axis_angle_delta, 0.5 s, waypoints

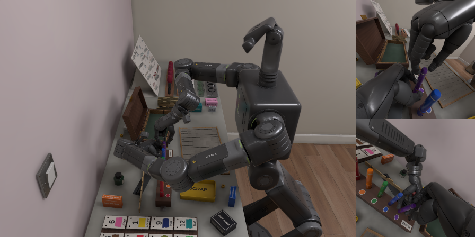R 382 -59 149, 0 0 -100, 99 11 0, 11, tips 15 28 124, 15 65 125, 7 43 74, -10 40 66, -21 39 60. L 385 -58 71, -74 -1 -67, -2 100 0, 11, tips 15 -28 124, 15 -66 126, 6 -43 74, -10 -40 66, -21 -39 60. Base. Camera 310 999 980, 1 -83 -56, -100 -2 2

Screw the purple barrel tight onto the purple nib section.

right position: 0.0 -0.1 -0.3; rotation: 0.67 -0.30 0.68 0.2; gripper: 0.6; thumb: 0.0 0.4 0.0; index: 0.1 -0.4 0.0; middle: 0.0 -0.1 -0.1; ring: 0.0 0.0 0.0; little: 0.0 0.0 -0.1
left position: 0.0 0.0 0.0; gripper: 0.5; thumb: 0.0 -0.4 0.0; index: 0.1 0.5 0.0; middle: 0.0 0.0 -0.1; ring: 0.0 0.0 -0.1; little: 0.0 0.0 0.0
